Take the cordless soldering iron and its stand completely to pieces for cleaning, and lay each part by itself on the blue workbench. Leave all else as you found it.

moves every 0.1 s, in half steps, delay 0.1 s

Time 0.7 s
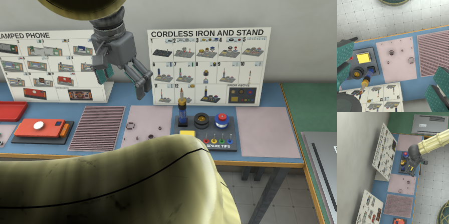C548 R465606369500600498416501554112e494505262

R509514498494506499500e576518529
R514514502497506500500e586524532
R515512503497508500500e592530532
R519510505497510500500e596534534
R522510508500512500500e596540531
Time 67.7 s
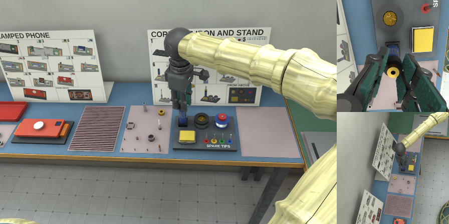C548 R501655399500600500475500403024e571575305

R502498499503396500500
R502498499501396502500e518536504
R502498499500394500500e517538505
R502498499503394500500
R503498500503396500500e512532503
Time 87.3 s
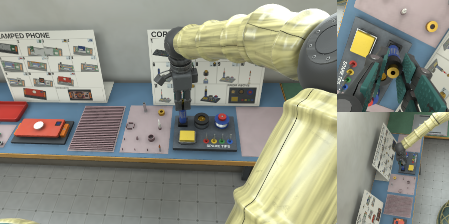C548 R501654399500600500474500597024e550547302

R499498498500396500500
R499498498501396502500e549550504
R499498498501398502500
R499498498501396502500e542550505
R499498498501396502500
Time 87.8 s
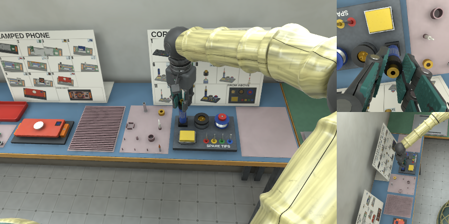C548 R501654399501600500406501534023e561559303

R499498498501396502500e537548504
R499498498501398502500
R500498497501398502500e529546505
R500498497500396500500
R500498497500396500500e525544506
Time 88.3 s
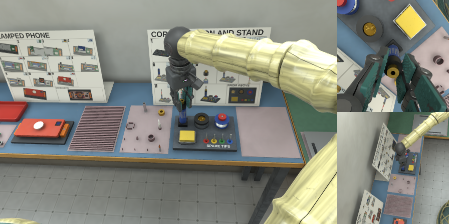C548 R501654399501600500418501442023e569570304

R499498498500396500500
R499498498498396501500e519540505
R500498497500398500500
R500498497501398502500e518538504
R499498498500396500500
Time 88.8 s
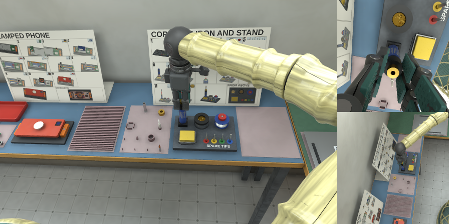C548 R501654399501600500500500400023e574581306

R499498498500396500500e514534504
R499498498501396502500
R499498498501396502500e511532504
R499498498500396500500e511534504
R500500500500398500500
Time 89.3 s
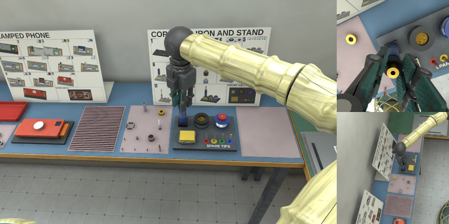C548 R501654399500600501583500444023e577589307

R500500500500400500500e507526505
R499494498500432500500
R499490498500472500500
R498490501
hold
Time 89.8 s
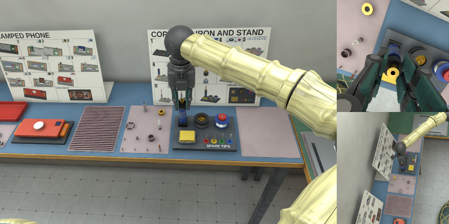C548 R501652399500600500600500500023e578592307

hold
R500494500
R496488501
R473478511e481492518
R447476524e460486537
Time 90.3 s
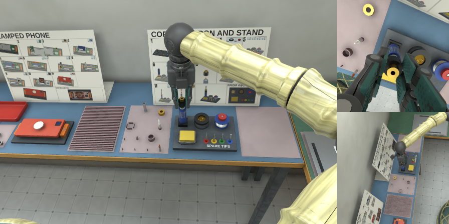C548 R500650399500600500600500500023e576591309

R422492536e442492556
R408514542499504498500e432504566
R414528540500530500500e435504559
R426530535502558499500e439492545
R434524529503578500500e444490539
